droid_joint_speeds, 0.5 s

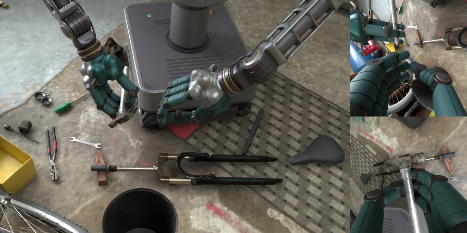R joints 84 86 29 100 63 -10 -36, 437 -343 335, 34 39 -86, -28 -83 -49, 0, tips 0 -14 230, 37 2 233, 0 9 234, -37 -1 232. L joints 31 107 47 73 119 -42 96, 574 -210 446, -23 -65 -72, 27 67 -69, 0, tips 0 16 232, 37 -9 235, 0 -10 235, -37 -9 235. Torso joints 14. Camera 1372 -420 1402, -62 18 -76, 20 98 7

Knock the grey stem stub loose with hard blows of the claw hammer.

[0.23, 0.16, 0.24, 0.17, -0.30, -0.33, 0.13, 1.00, 0.000, 0.002, -0.001, 0.000, 0.000, 0.000, 0.000, 0.000, 0.000, 0.000, 0.000, 0.000, -0.08, 0.14, 0.00, -0.16, 0.02, 0.05, 0.03, 1.00, 0.000, -0.001, -0.003, 0.000, 0.003, -0.001, 0.000, 0.005, -0.002, 0.000, 0.003, -0.001, -0.001]
